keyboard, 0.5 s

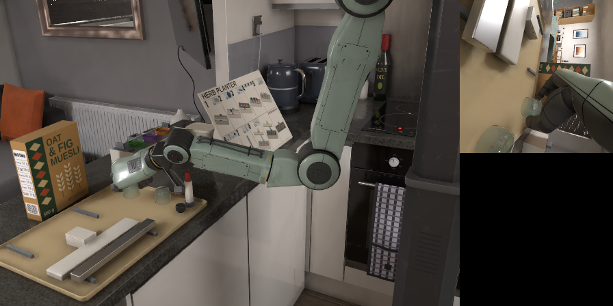R -308 542 1141, -24 64 73, -95 0 -31, 24, tips 20 25 149, 20 84 150, 9 52 78, -13 49 70. Base. Camera 603, -1 37 93, 100 4 0

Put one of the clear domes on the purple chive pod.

> d13 r42 w102 e6 x15 middle 0 1 -2 ring 0 3 -3
